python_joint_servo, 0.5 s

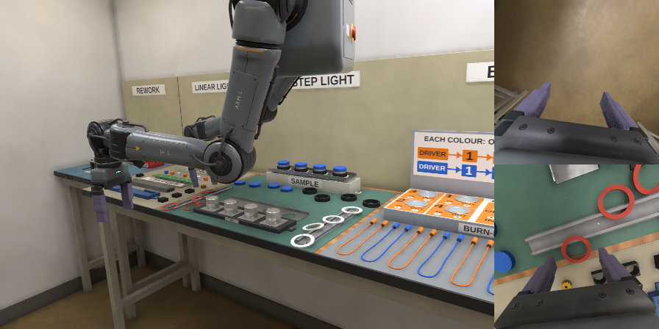R joints 33 9 14 45 6 -90 5, 544 -403 48, -18 6 -98, 46 89 -3, 80. L joints 12 -3 -2 91 -11 -104 13, 500 199 132, 0 0 -100, 0 100 0, 94. Torso joints 570. Base. Camera -195 994 450, 36 -91 -21, -93 -35 -6
right.servo_j([0.584, 0.159, 0.251, 0.786, 0.106, -1.578, 0.083])
right.gripper.move(0.080)
left.servo_j([0.218, -0.054, -0.031, 1.586, -0.196, -1.811, 0.232])
left.gripper.move(0.094)
torso.move(0.570)
base.move(0.000, 0.000, 0.000)

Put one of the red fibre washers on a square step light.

right.servo_j([0.587, 0.155, 0.266, 0.698, 0.098, -1.477, 0.083])
